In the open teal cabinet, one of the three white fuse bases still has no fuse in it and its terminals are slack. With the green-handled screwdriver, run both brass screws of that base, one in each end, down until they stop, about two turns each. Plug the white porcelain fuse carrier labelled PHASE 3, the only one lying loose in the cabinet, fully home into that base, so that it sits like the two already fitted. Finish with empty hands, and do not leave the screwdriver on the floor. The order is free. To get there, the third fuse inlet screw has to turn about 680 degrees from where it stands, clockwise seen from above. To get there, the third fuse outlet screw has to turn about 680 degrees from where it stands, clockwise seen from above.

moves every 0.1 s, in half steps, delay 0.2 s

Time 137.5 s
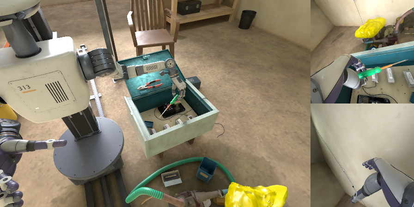C546 R448571281600499493494459409096t515488623i521606624m504606625r487607622l472604602e342537283 L535685445490599487422500563015t515470624i524439626m506440625r490458557l478458552e444647459

L532494503512480490500t500498499r500501503l500501502
L532494503512480490500t500499500m500500501l500501502
L532494503514482490500i500501500r500501503l500501502
L532494501514482490500t500499500l500500502
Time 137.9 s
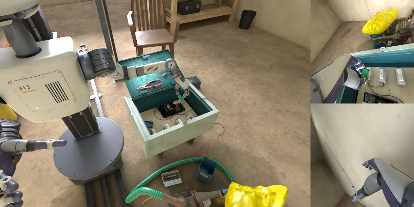C546 R448571281600499493493459409096t515488623i521606624m504606625r487607622l472604602e342537283 L542684446497600495414500552014t515469624i523439625m506440625r490459560l479460554e444648458

L532494501512482490500
L532494503512482490500i500502500r500500501
L532492503512480492500l501500501
L530494501512482492500
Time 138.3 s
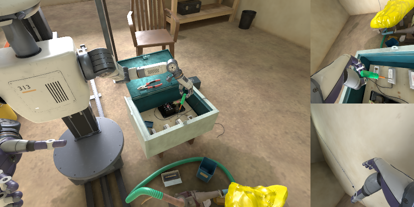C546 R448571281600499493493459409096t515488623i521606624m504606625r487607622l472604602e342537283 L548683446502600503409501541014t515469624i523439625m506440625r490459563l478460556e446649457

L520496501508490494500
Lr500500501
hold
hold
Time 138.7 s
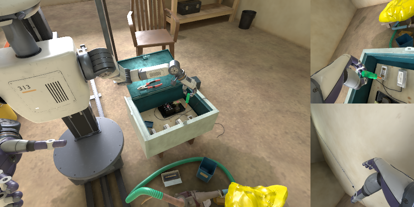C546 R448571281600499493493459409096t515488623i521606624m504606625r487607622l472604602e342537283 L554682447507599512405503531014t515469624i524440626m506440625r490459563l479460557e449651455

Lt500496499i500503499m500501499r500500499
L502502500m500502499l500500499
L512510498r499500498
L522518495t501496499r499500498l500500498
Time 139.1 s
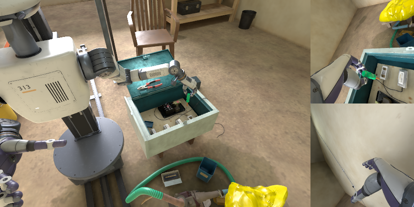C546 R448571281600499493493459409096t515488623i521606624m504606625r487607622l472604602e342537283 L554682447507599512405503531013t515469624i524440626m506441625r490459564l479460557e449651455

L526524493500500498500i499503499
L528524493
L528524495r500499499
L530524493
